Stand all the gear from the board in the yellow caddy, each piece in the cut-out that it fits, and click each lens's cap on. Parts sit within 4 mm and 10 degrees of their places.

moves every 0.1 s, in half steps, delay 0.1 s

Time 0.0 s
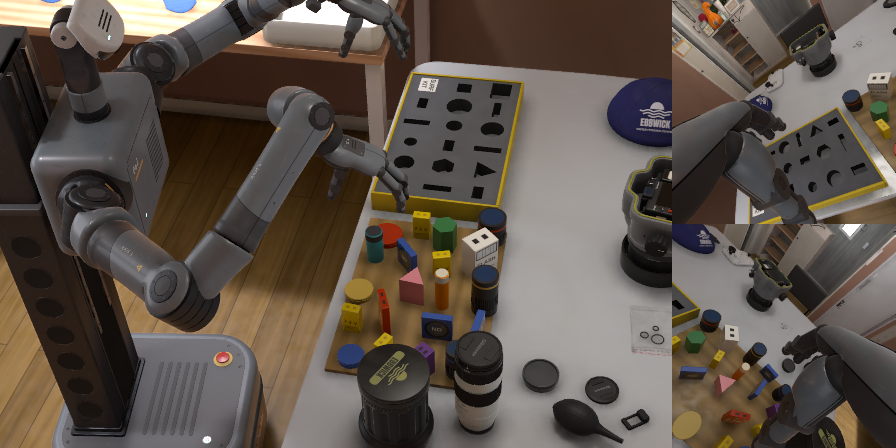C543 R498797584500600501600500492096t517487622i529606624m506607625r482607621e427788520 L502795686499600500400499507096t517513622i529394623m506393625r482393621e431804741

hold
R500498500 L500498500
R500490500e500492500 L500490500e500492500
R500480500e500482500 L500482500e500482500
R500472500e500472500 L498472500e498472500
R498466500e500464500 L498466500e498464500
R498458500e498456498 L500458500e500456500
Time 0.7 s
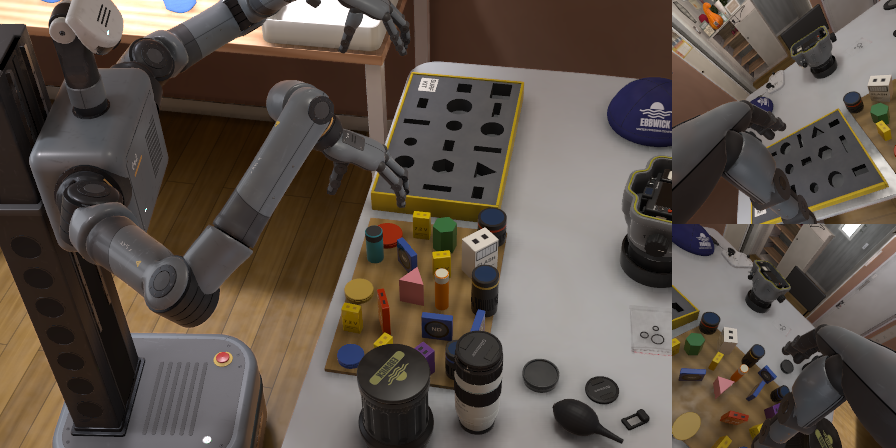C543 R498793584500600501600500492096t517487622i529606624m506607625r482607621e427784520 L502791686499600500400499507096t517513622i529394623m506393625r482393621e432800741

R500452500e500452500 L500450500e502452500
R500444500e502450502 L500442500e504448498
R500442500e502450502 L500444500e504450498
R500450500e500454500 L500452500e502454498
R500458500e500458500 L498458500e500458500
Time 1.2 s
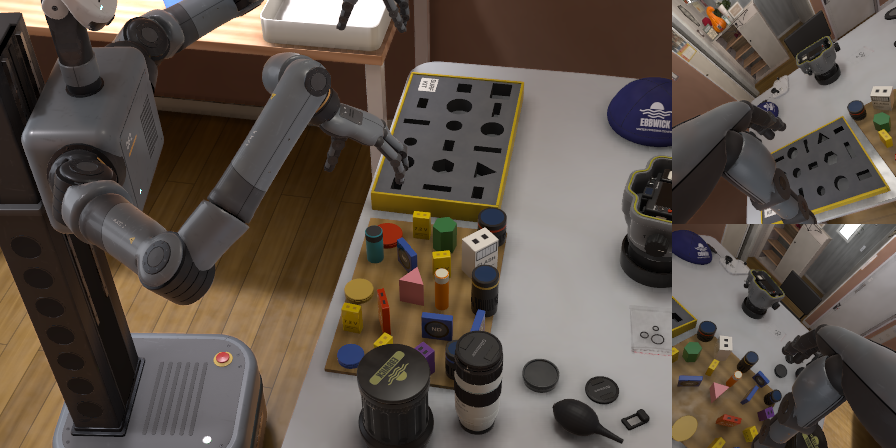C543 R498779584500600501600500492096t517487622i529606624m506607625r482607621e427771520 L502777686499600500400499507096t517513622i529394623m506393625r482393621e432787741

R500462500e500460498 L500462500e498460502
R500458500e500458500 L500458500e500458500
R498456500e500456500 L500456500e500456500
R498456500e500456500 L498456500e500456500
R500456500e500456500 L498456500e500456500
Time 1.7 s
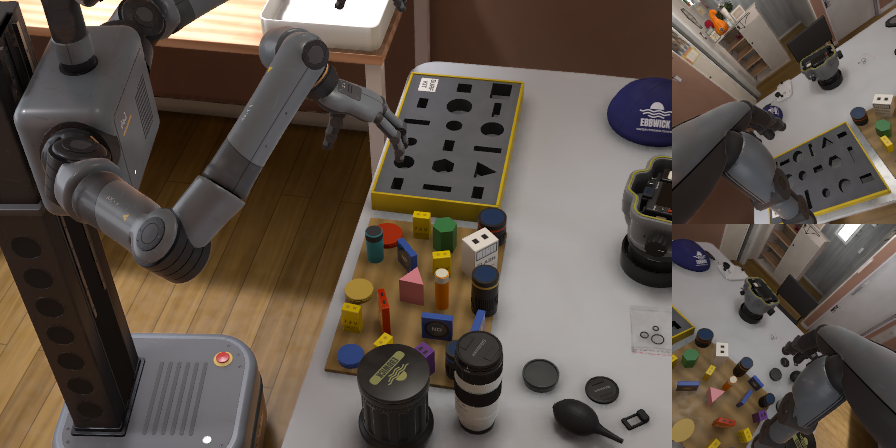C543 R498768584500600501600500492096t517487622i529606624m506607625r482607621e427760520 L502766686499600500400499507096t517513622i529394623m506393625r482393621e432775741

R500458500e500458500 L500458500e500458500
R500458500e500458500 L500458500e500458500
R500460500e498458500 L500458500e498458500
R500460500e500462500 L500460500e500460500
R498462500e500464500 L500464500e500464500
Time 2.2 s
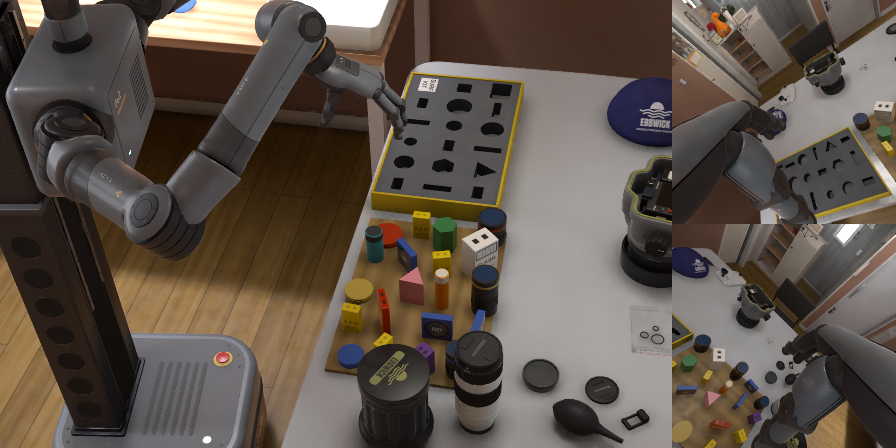C543 R498756584500600501600500492096t517487622i529606624m506607625r482607621e427748520 L502754686499600500400499507096t517513622i529394623m506393625r482393621e432764741

R500464500e500464500 L500464500e500464500
R500466500e500464500 L500464500e500464500
R500462500e500462500 L500462500e500462500
R498460500e500460500 L500460500e500462500
R500460500e500460500 L498462500e500460500
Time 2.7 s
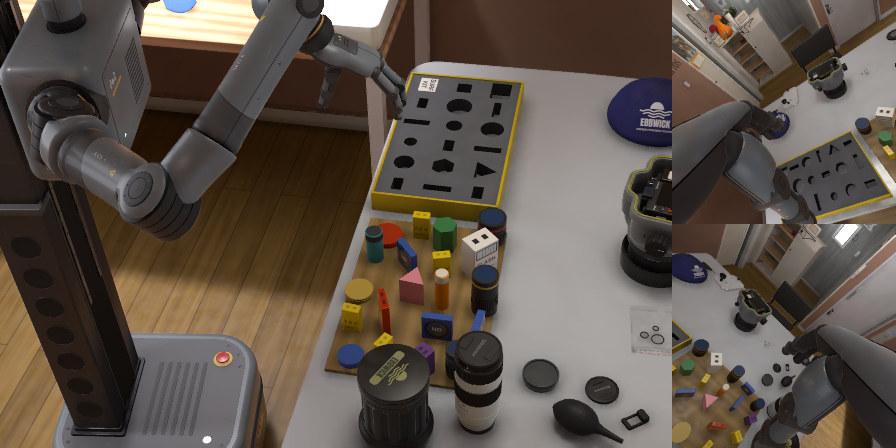C543 R498747584500600501600500492096t517487622i529606624m506607625r482607621e427738520 L502744686499600500400499507096t517513622i529394623m506393625r482393621e432754741

R500460500e500462500 L498462500e500462500
R500464500e500464500 L500464500e500464500
R500464500e500464500 L500462500e500462500
R500464500e500464498 L500464500e500462500
R498464500e498460498 L500464500e498462500
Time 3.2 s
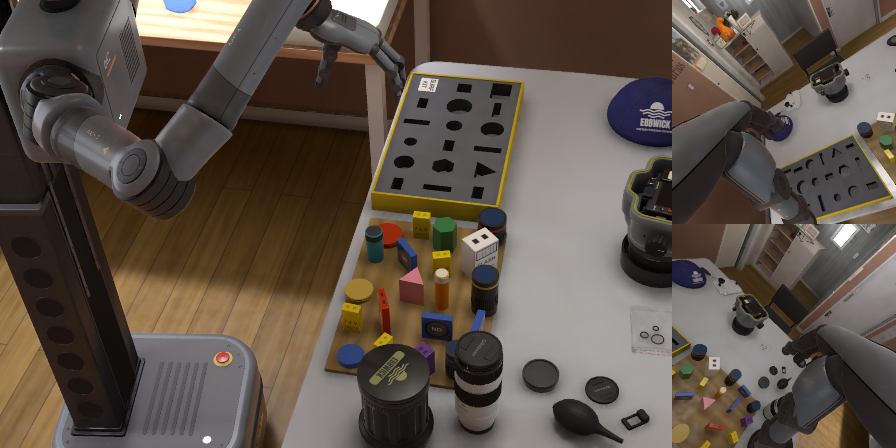C543 R498736584500600501600500492096t517487622i529606624m506607625r482607621e427728520 L502734686499600500400499507096t517513622i529394623m506393625r482393621e432744741

R498468500e496460496 L500468500e496462502
R500476498e498470498 L498474500e496470502
R500484498e500484500 L498484500e498482502
hold
L502498500
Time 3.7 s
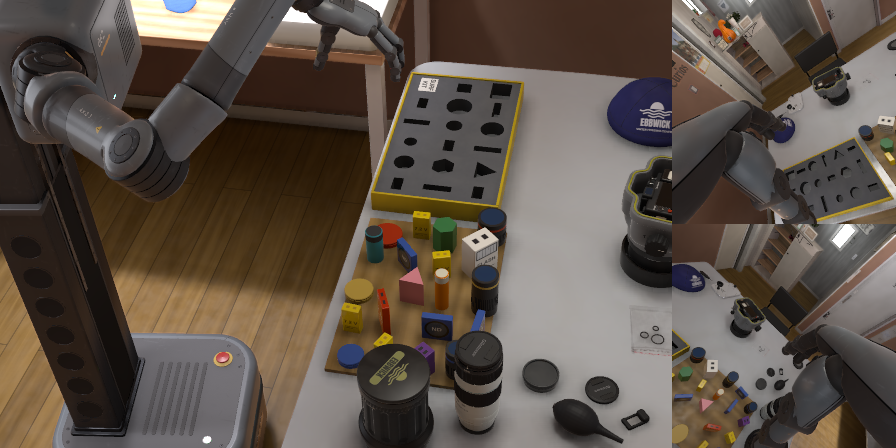C543 R498729583500600500600500492096t517487622i529606624m506607625r482607621e427720520 L502727686499600500400499507096t517513622i529394623m506393625r482393621e431735741

hold
hold
hold
R490498484500504500500
R481500462500508500500
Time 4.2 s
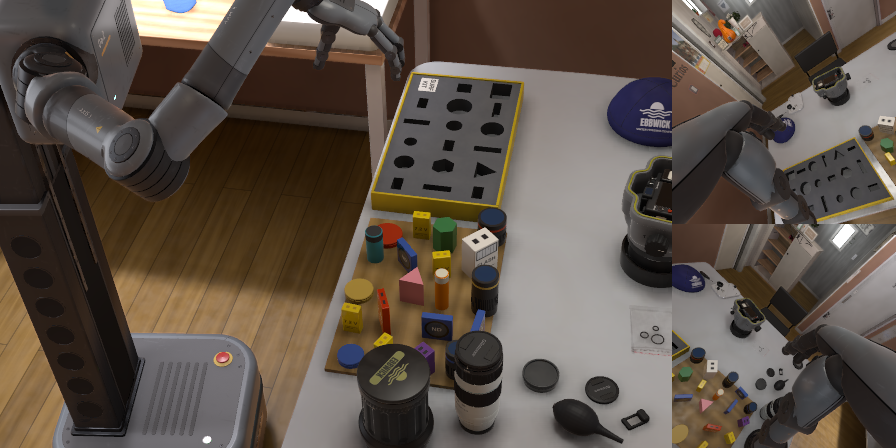C543 R497729583500600501600500492096t517487622i529606623m506607625r482607621e427720520 L502727686499600500400499507096t517513622i529394623m506393625r482393621e431735741

R469500438500510500500
R459500419500514500500
R453498407500516500500
R449498401500518502500
R449500401500520502500
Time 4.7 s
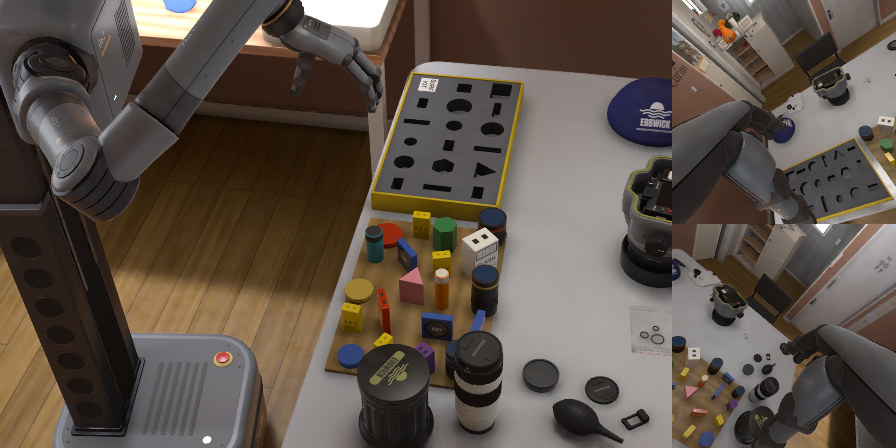C543 R488729564501600501598499480096t517487622i529606623m506607625r482607621e411718510 L502727686499600500400499507096t517513622i529394623m506393625r482393621e431735741

R451500401500520502500
R453500405500518502500
R453500411500516500500
R453500411498516500500e361388550
R449496405498518500500e385414558
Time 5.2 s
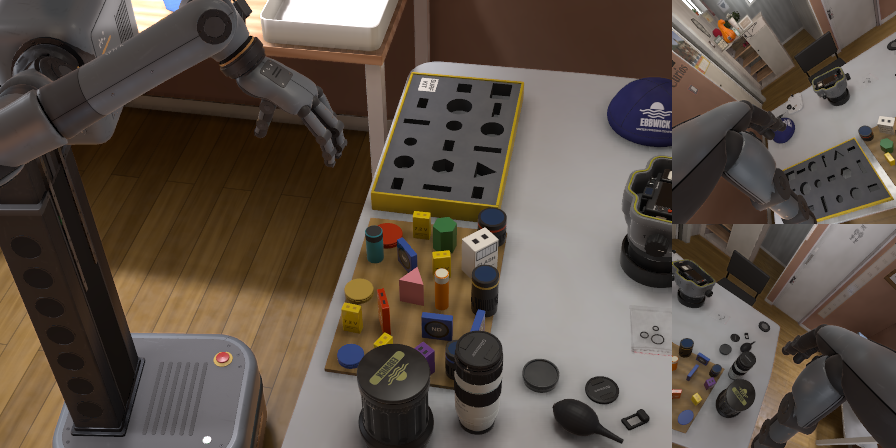C543 R475729538500600500593500464096t517487622i529606623m506607625r482607621e377703507 L502727686499600500400499507096t517513622i529394623m506393625r482393621e431735741

R449494399500520500500e405446553
R451498397500520500500e425468545
R455502403500518500500e446494525
R457500413500516502500e460518505
R465500432500512502500e474522498
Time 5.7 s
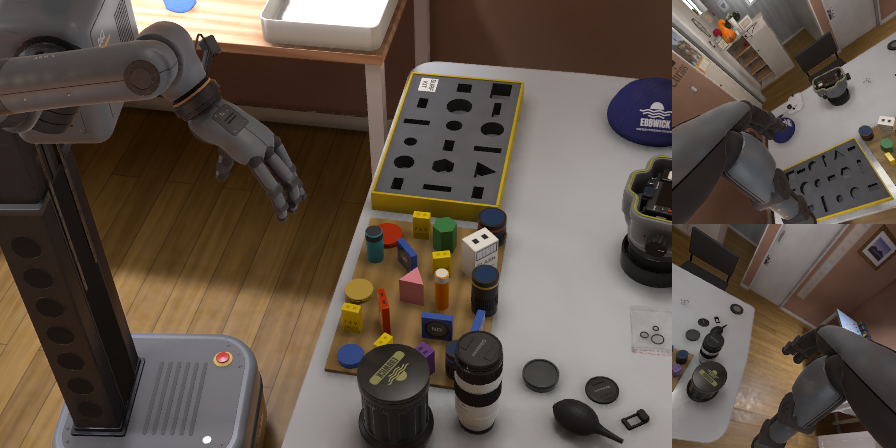C543 R462729513501600500586500449096t517487622i529606623m506607625r482607621e353690519 L502727686499600500400499507096t517513622i529394623m506393625r482393621e431735741

R477500454500508500500
R488500476498506500500
hold
R500500500
R500500500
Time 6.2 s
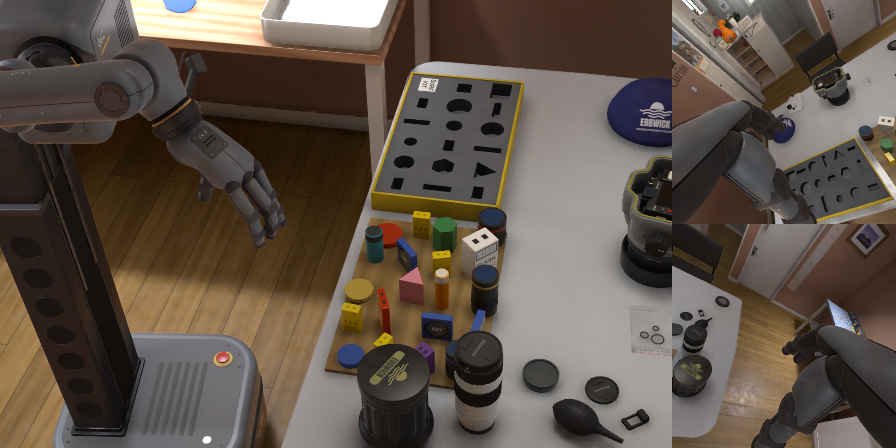C543 R457729504501600500583499444096t517487622i529606623m506607625r482607621e349692520 L502726686499600500400499507096t517513622i529394623m506393625r482393621e431735741

hold
B505500495
B517500485
B532499471
L514506496 B545498458
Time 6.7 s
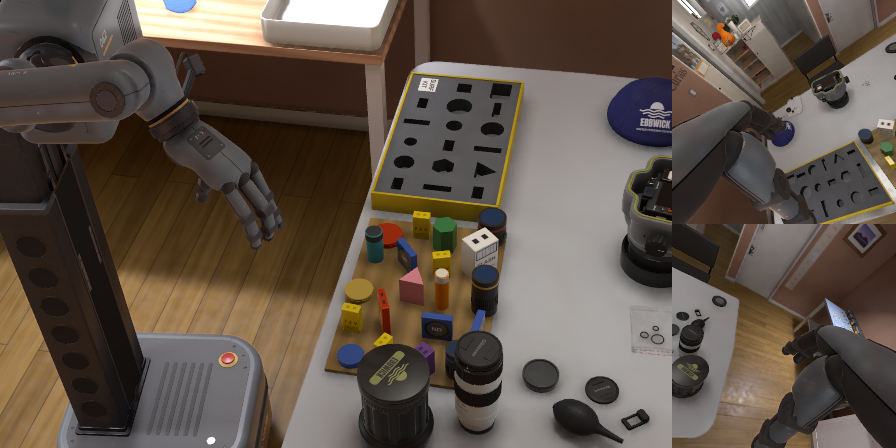C543 R457728502501600500582499442096t517487622i529606623m506607625r482607621e350692520 L504726684500600500400500509096t517513622i529394623m506393625r482393621e436735740

R516508494 L520508491 B553497450
B558497448
B558497450
B553498455
B543498462
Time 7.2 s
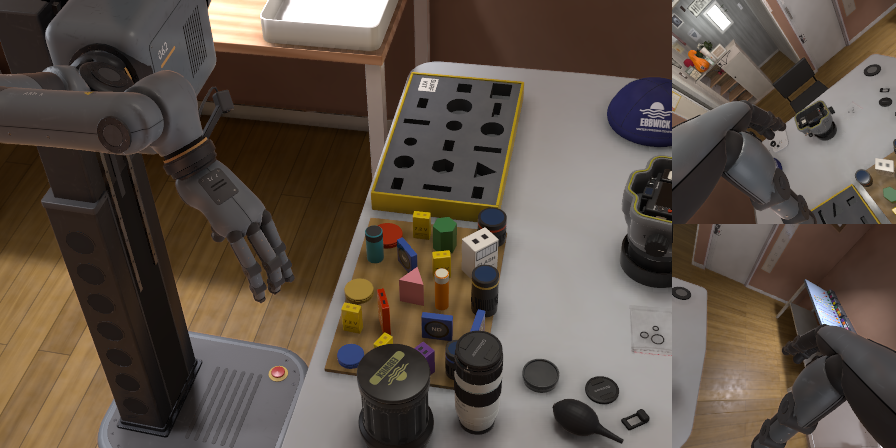C543 R462729482500600500570500429096t517487622i529606623m506607625r482607621e358692519 L542727652499600500404499526096t517513622i529394623m506393625r482393621e482735720

R495496503500500500500 B531499473
B517500486
R493496506 L489496507
hold
hold
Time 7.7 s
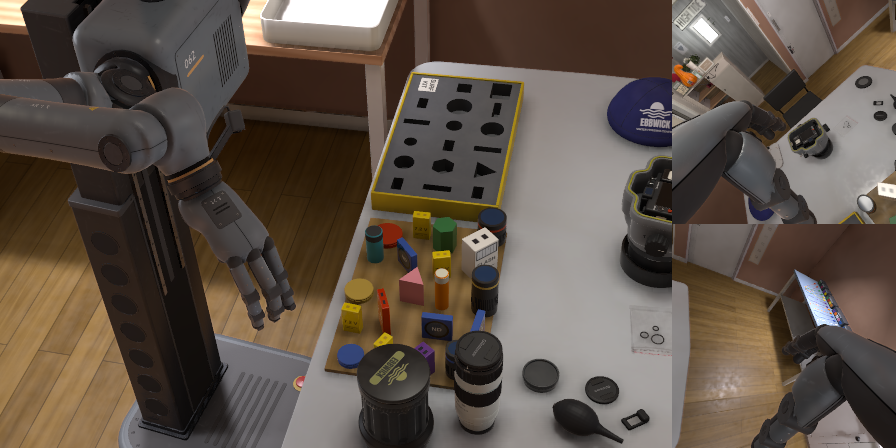C543 R463729472500600500564500423096t517487622i529606623m506607625r482607621e363692518 L557727635499600501406499535096t517513622i529394623m506393625r482393621e504735708

hold
hold
B500500500
hold
Lr501511502
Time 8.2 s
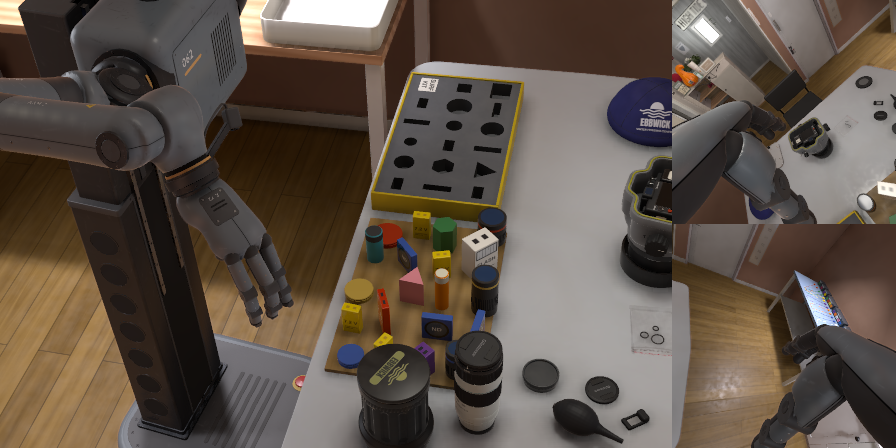C543 R463729472500600500564500423096t517487622i529606623m506607625r482607621e363692518 L556727635499600500406499534096t517513622i529394623m506393625r482393621e503735708

Lr504542495
Lr505563468
Lr504553450
Lr501526456
hold
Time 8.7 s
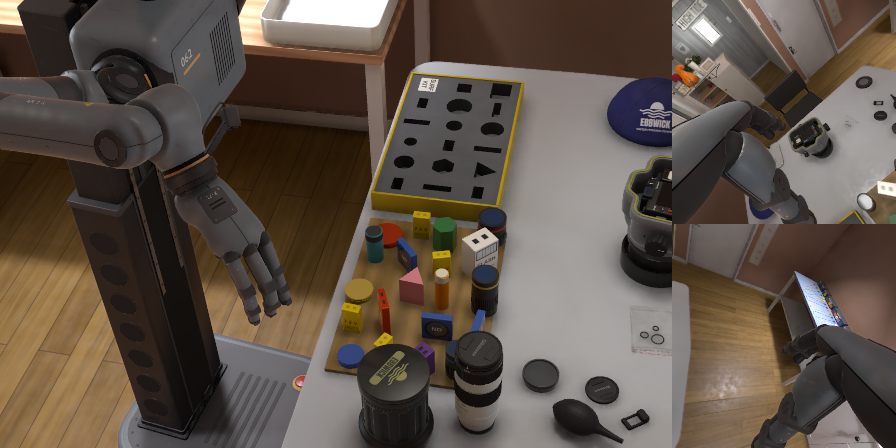C543 R463729473500600500564500423096t517487622i529606623m506607625r482607621e363692518 L556727636499600500406499534096t517513622i529394623m506393625r487459584e503735708

Lr500501492
Lr500499494
L494508493t500494502i499506501m500506500e497496505
L489522482t500489502i499511501m500512500e490490515
L479542470500502500500t500488502i499511501m500512500e488498516
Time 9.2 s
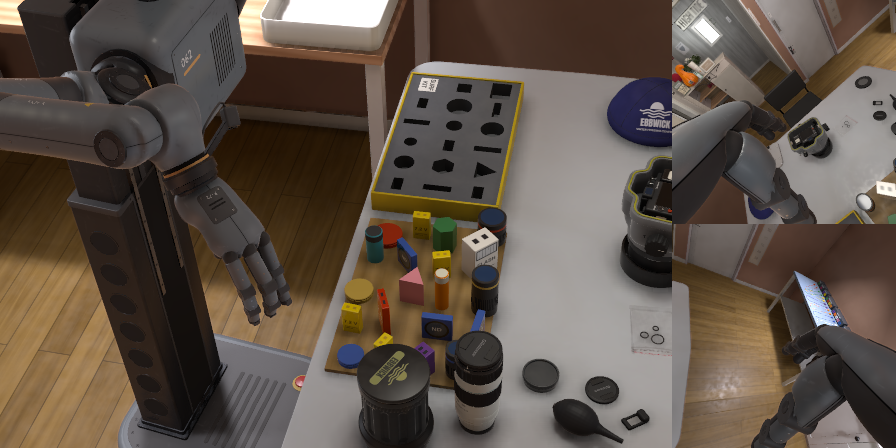C543 R462729473500600500564500423096t517487622i529606623m506607625r482607621e363693518 L555728635499600500406499534096t517510623i529398624m506396625r487460567e503735709

L472560460500504500500t500488500i499512500m500512500
L467576453500506500500t500490500i499512500m500512500
L463582448500506500500t500491499i499511500m500512500
L462586444500506500500t500489500i499511500m500512500
L461586442500508500500t500489500i499511500m500512500
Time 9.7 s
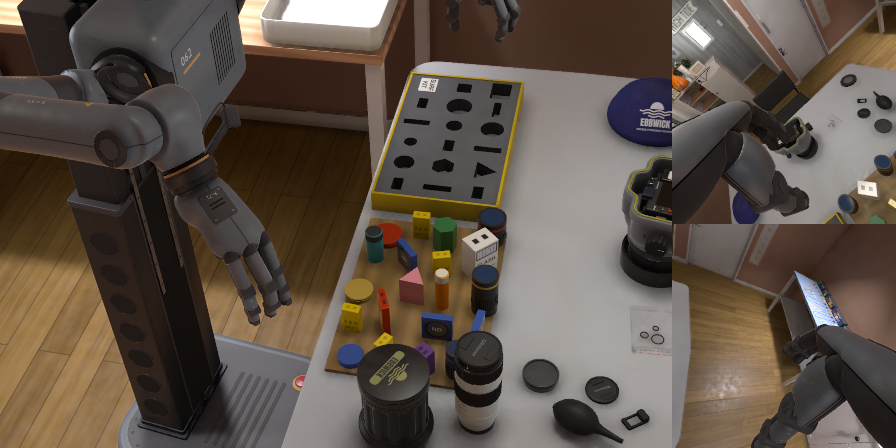C543 R462729473500600500564500423096t517487622i529606623m506607625r482607621e363692518 L547746623500600501408499538060t517493624i527417625m506416625r487460567e501739710

L460586443498508501500t500489500i499511500m500511500
L460586445498506501500t500490500i499505500m500505500e502554477
L462586446500506500500t500501500e503554472
L462586444500506500500t500492499i500506499m500506499r500500499
L462586444500506500500t500499500i500501500m500502500r500500501
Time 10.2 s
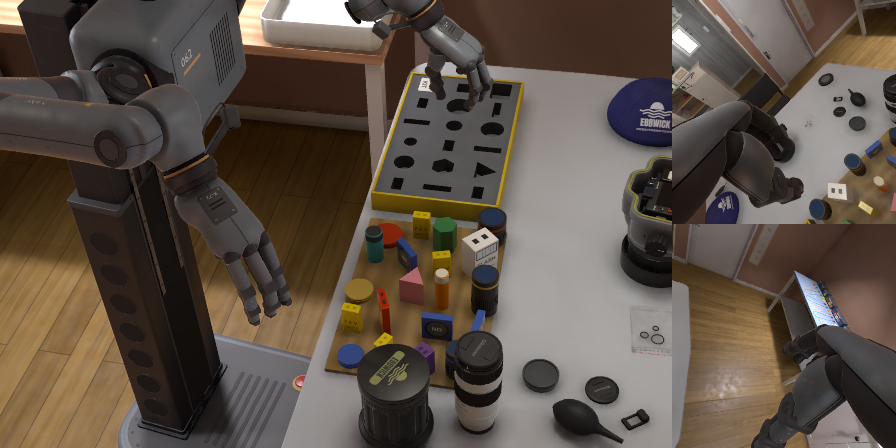C543 R462729473500600500564500423096t517487622i529606623m506607625r482607621e363692518 L536769608500600501410499544038t517481624i526427625m506427625r487460567e502752704

L460586445498508501500t500494499i500503499m500503499r500500499
L460586445498508501500t499500500i500498500m500498500r500500501
L462584444500506500500t499500500
L462586446500506500500t500501501
L462586444498506501500t500501500
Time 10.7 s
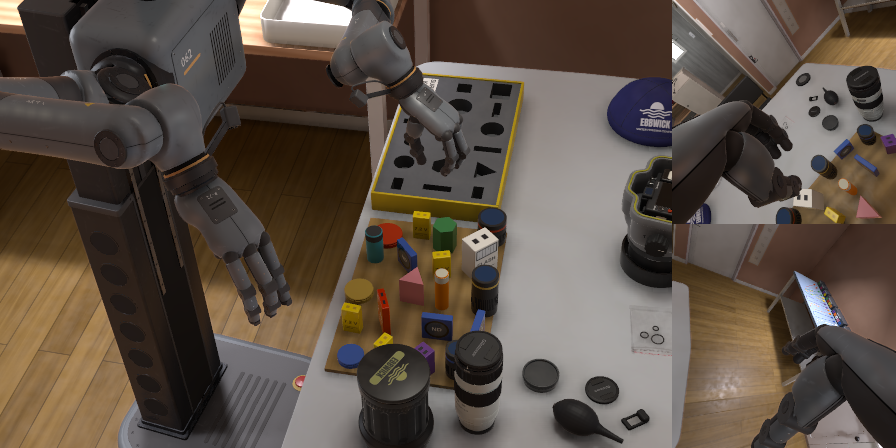C543 R462729473500600500564500423096t517487622i529606623m506607625r482607621e363692518 L526793592500600501413499550032t516477623i526429624m506429624r487460567e502764695

L460586445498506501500
L461586446500506500500e491536459
L461586446500506500500e490532457
L462584444500508500500
L462584444498508501500
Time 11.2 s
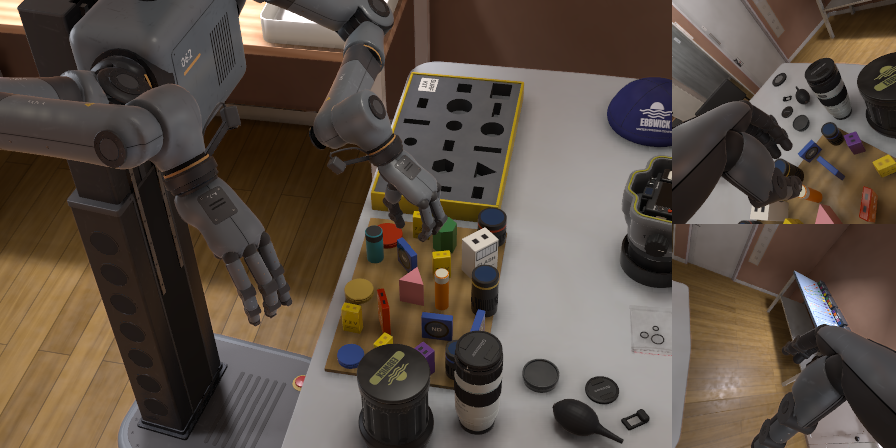C543 R463729473500600500564500423096t517487622i529606623m506607625r482607621e363692518 L515816578499600501416499554033t516478623i526429624m506428624r487460567e499775683

L462586444498506499500
L461586446498506499500
L461586446500506500500e478528448
L465582449500506500500e480522448
L469574455498504501500e477520454
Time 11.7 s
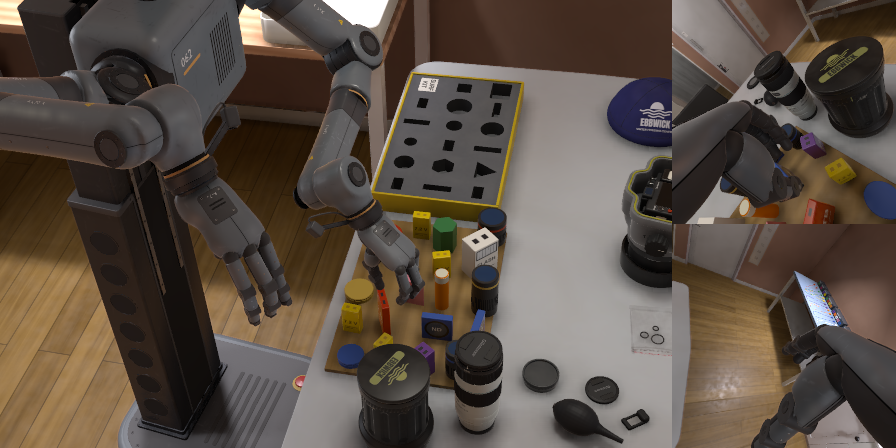C543 R462729473500600500564500423096t517487622i529606623m506607625r482607621e363692518 L505839563500600501420499560033t516478623i526429624m506428624r487460567e493784669

L477562467498502501500
L487546481
L494528491
hold
hold
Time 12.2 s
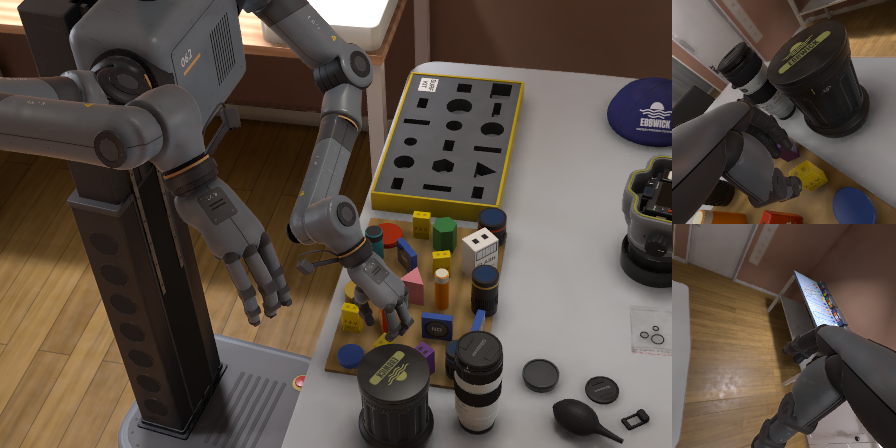C543 R462729473500600500564500423096t517487622i529606623m506607625r482607621e363692518 L500852556500600500421500561033t516478623i526429624m506428624r487460567e488788661

hold
hold
L502510501500502500500
L502522501
L501526502501502502500
L500526500
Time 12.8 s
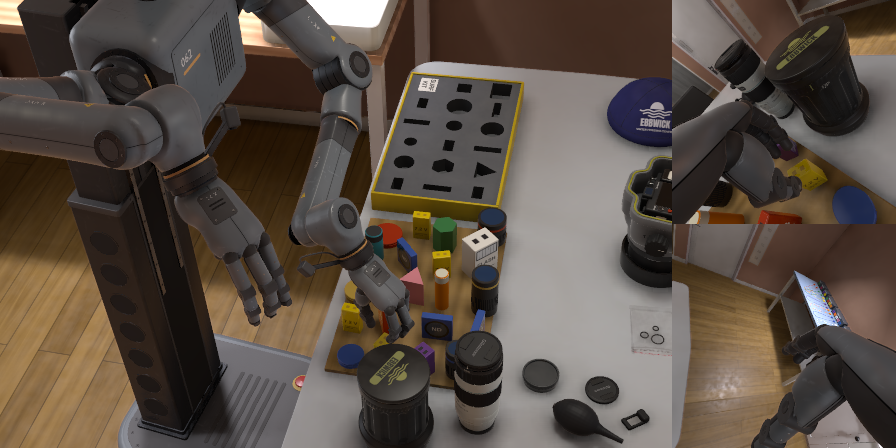C543 R462729473500600500564500423096t517487622i529606623m506607625r482607621e363692518 L500854556500600500421500562033t516478623i526429624m506428624r487460567e487788661

L502530499500502500500
L500534500
L500526500
L500516500
hold
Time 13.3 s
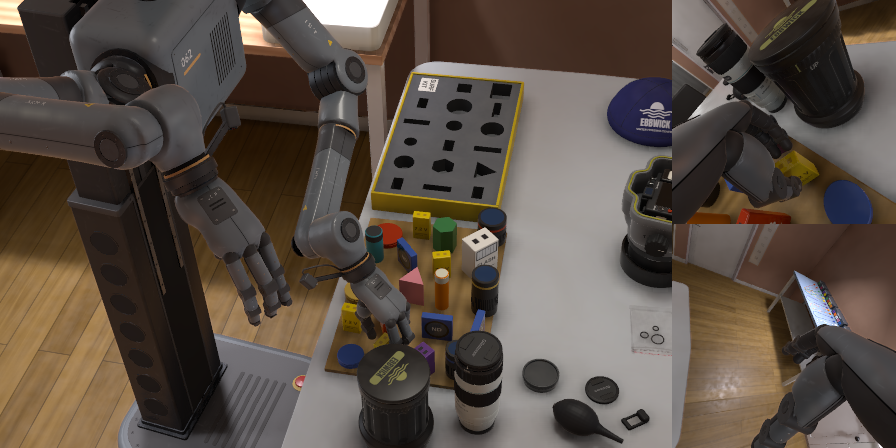C543 R463729473500600500564500423096t517487622i529606623m506607625r482607621e363692518 L501862556499600500422499563033t516478623i526429624m506428624r487460567e485790659

hold
L500500500
hold
Lt500498500i500502500m500502500
Lt500495500i500504500m500504500
hold
Lt500496500i500504500m500504500
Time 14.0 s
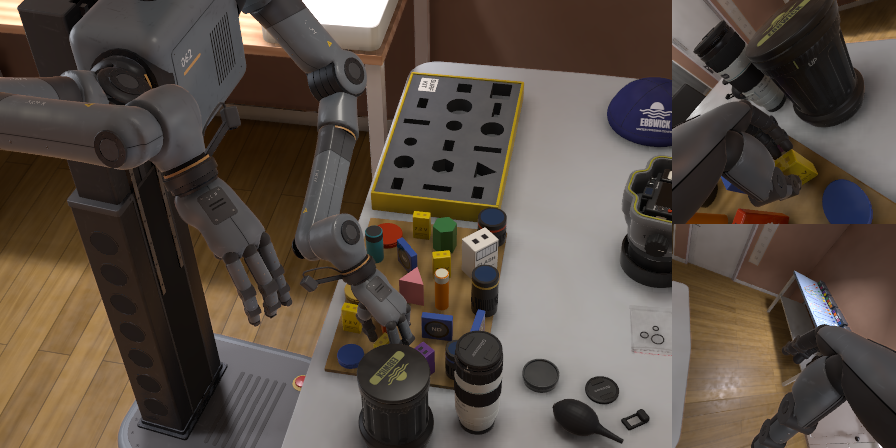C543 R463729473500600500564500423096t517487622i529606623m506607625r482607621e363692518 L501863556499600500422499563028t517475623i526431624m506431624r487460567e485790659

Lt500496500i500504500m500504500
Li500504500m500504500
Lt500497500i500504500m500504500
Lt500497500i500504500m500504500
Lt500501500i500504500m500504500
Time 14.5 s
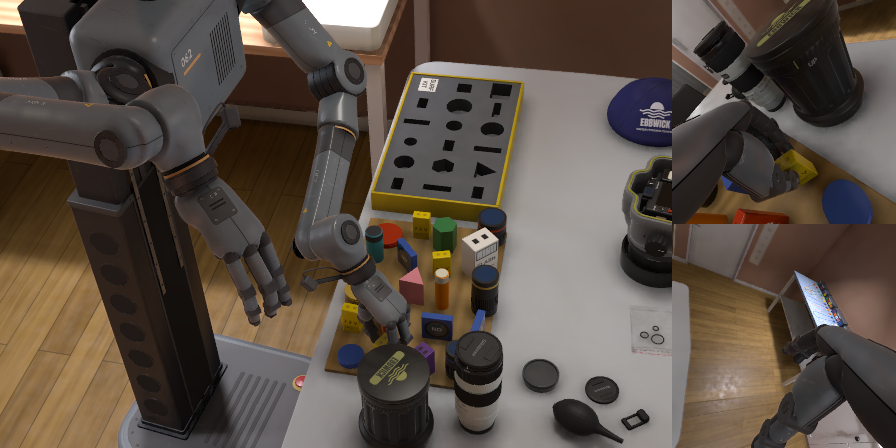C543 R463729473500600500564500423096t517487622i529606623m506607625r482607621e363692518 L501863556499600500422499563018t517471623i525437625m506436624r487460567e485790659

Lt500498500i500501500m500501500
Lt501492498i500502499m500502499r500500498
Lt502484496i500504498m500504498r500500497
L500496500t502484495i500506498m500506497
L500480500i499508498m500507497r500500497e512492505
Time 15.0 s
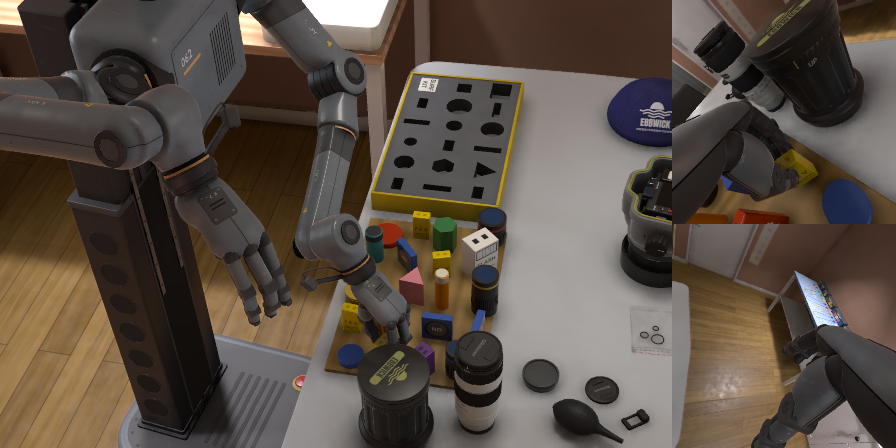C543 R463729473500600500564500423096t517487622i529606623m506607625r482607621e363692518 L501863556499600500422499563015t517469623i525437624m506438624r487460565e485790659

L501458502t501486496r500500497e519488509
L500434508i499509497r500500497e522484521
L500414516r500500497e524482529
L502402531500498500500e525480539
L504404545500496500500i499508498r500500497e523480548
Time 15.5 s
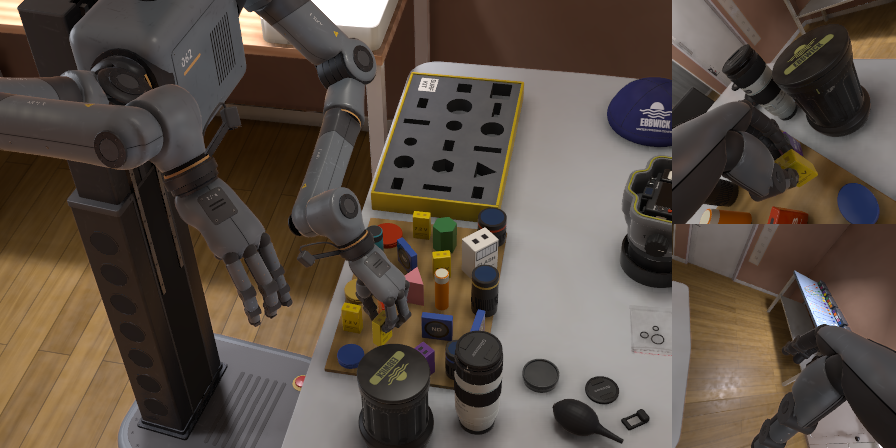C543 R463729473500600500564500423096t517487622i529606623m506607625r482607621e363692518 L501847559499600500422500562015t516469623i525438624m506438624r487460561e490787663

L508426568500492500500e515484564
L508456591502490501500e504486582
L510482605502488501500r500499498e493486595
L510500611500488500500e484482600
L510510613500486500500e476478602
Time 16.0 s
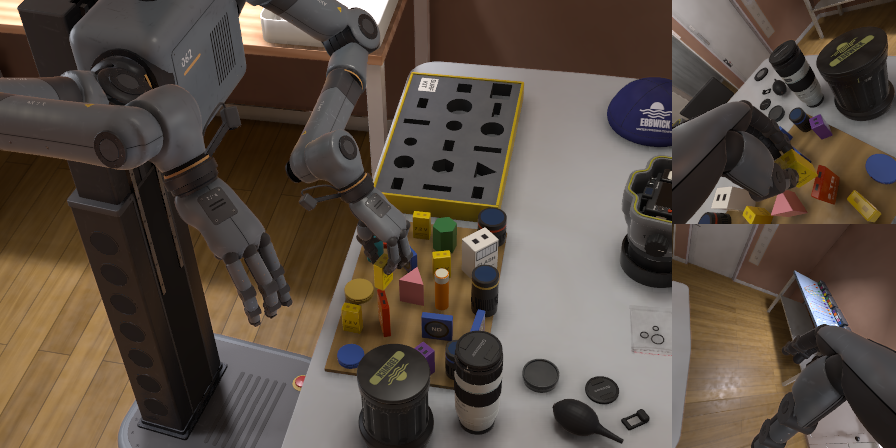C543 R463729473500600500564500423096t517487622i529606623m506607625r482607621e363692518 L503833580499600500417499556015t516469623i525438625m506438624r487459557e492782682

L510510611502486499500r500498499e471470599
L510510611502488499500e468460596
L510510611500488500500e467450594
L511510611500486500500
L511510611502486499500
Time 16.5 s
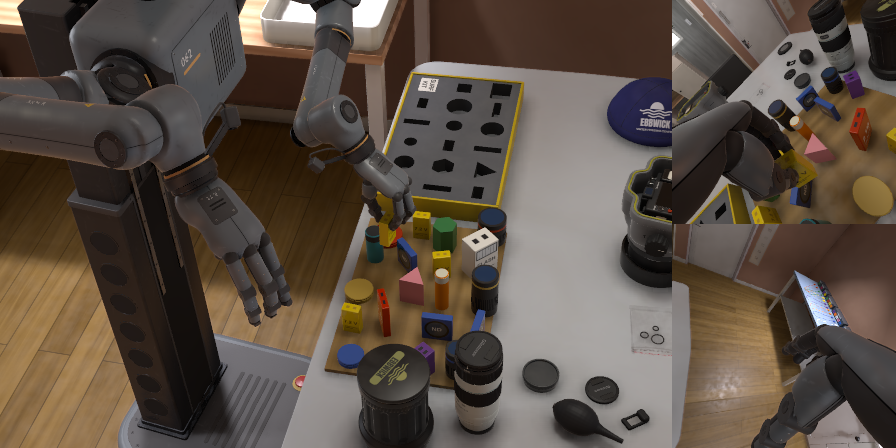C543 R463729473500600500564500423096t517487622i529606623m506607625r482607621e363692518 L505835610499600499411500545015t516469623i525438625m506438624r486457556e484773709

L510510611502488499500
L510512611500488500500e464420566
L509518609500488500500e467418555
L511522609500488500500
L511526609502488501500
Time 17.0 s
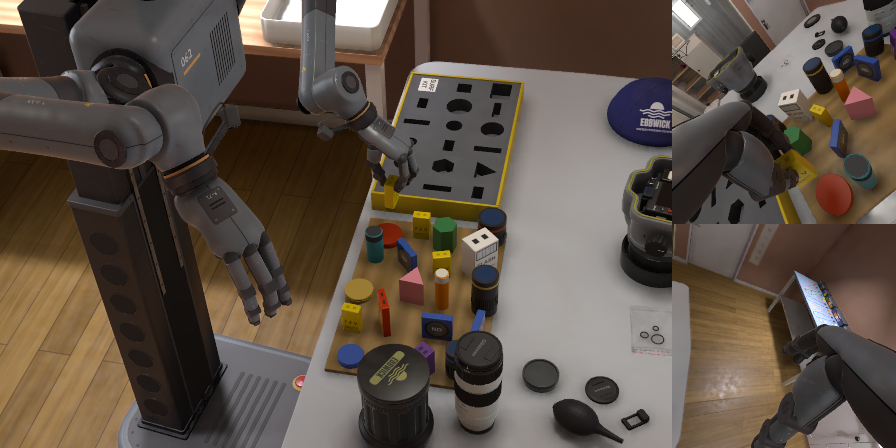C543 R462729473500600500564500423096t517487622i529606623m506607625r482607621e363692518 L508839640500600499406500534015t516469623i525438625m506438624r486457556e474753729

L510526607502488501500
L508526599500488500500
L507526585500490500500
L506526559500494500500
L503524534
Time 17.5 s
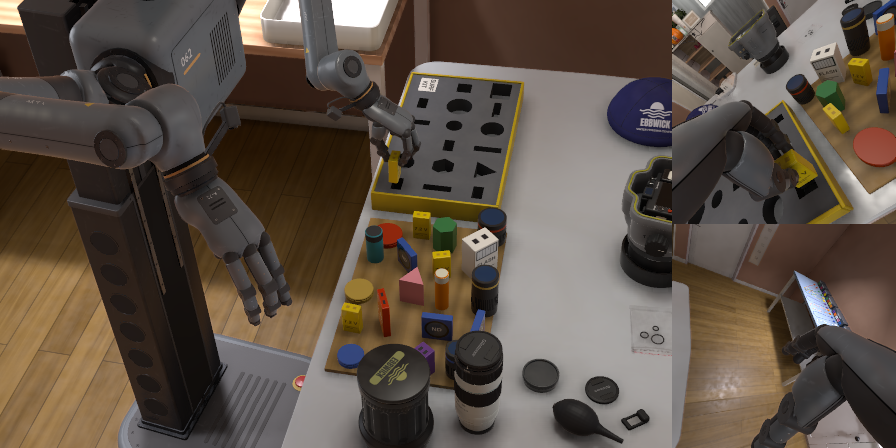C543 R462729473500600500564500423096t517487622i529606623m506607625r482607621e363692518 L510846666499600500403499525015t516469623i525438625m506438624r486457556e467738735

L500516516
L501506504
hold
L500500500
L500502500
L500514500499498496500e503514497
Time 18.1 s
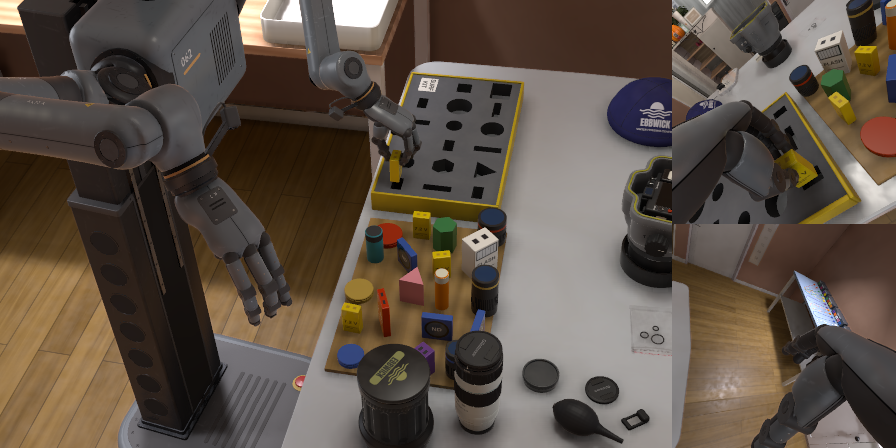C543 R462729473500600500564500423096t517487622i529606623m506607625r482607621e363692518 L511849669499600500403499524015t516469623i525438625m506438624r486457556e466738736

L500526500496498495500e499528496
L502528499497500497500
L500526500
L500528500
L500530500
